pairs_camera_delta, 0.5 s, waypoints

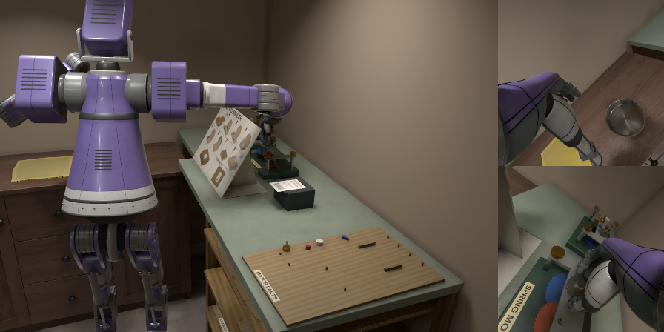R 76 -114 1837, -4 91 41, -27 -41 87, 43, tips 15 17 125, 23 75 125, 6 75 125, -10 42 56. L -660 -253 1738, -4 92 39, 10 40 -91, 96, tips 15 12 123, 21 -106 124, 4 -106 125, -13 -107 122. Base. Camera 725, 4 -92 -39

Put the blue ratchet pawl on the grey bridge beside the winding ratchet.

R: position x=+7 y=-16 z=-24 rotation rx=+0.1 ry=-3.2 rz=-1.4 grip=-9 thumb thumb_x=+0 thumb_y=+8 thumb_z=+0 index index_x=+1 index_y=-6 index_z=+0 middle middle_x=+0 middle_y=-6 middle_z=+0 ring ring_x=+0 ring_y=-2 ring_z=+10 | L: position x=+0 y=+0 z=+0 | base forward=+0 left=+0 turn_left=+0.0
